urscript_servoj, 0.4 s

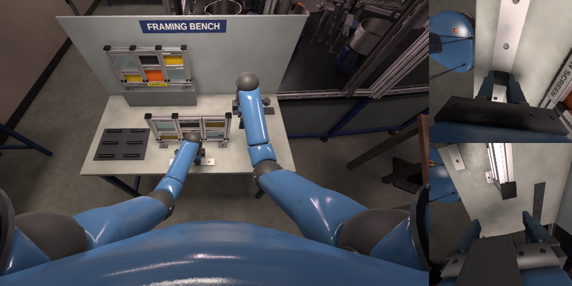R joints -11 30 88 -4 -111 -81, 610 -130 266, 13 -5 -99, 99 1 13, 94. L joints -17 16 67 0 -83 -73, 501 88 21, -1 0 -100, 100 0 -1, 29. Torso joints 845. Base. Camera 97 -1 909, 50 0 -86, -1 -100 0
servoj([-0.1900, 0.5234, 1.5429, -0.0764, -1.9445, -1.4223]) # right
rq_move(1) # right
servoj([-0.2909, 0.2707, 1.1622, 0.0052, -1.4428, -1.2806]) # left
rq_move(177) # left
set_torso([0.845])
set_base([0.000, 0.000, 0.0000])

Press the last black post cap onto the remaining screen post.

servoj([-0.0663, 0.2780, 1.9023, -0.1515, -1.8821, -1.5835]) # right
servoj([-0.2916, 0.2554, 1.3030, 0.0002, -1.5538, -1.2792]) # left
rq_move(204) # left
set_base([0.000, 0.000, 0.0001])
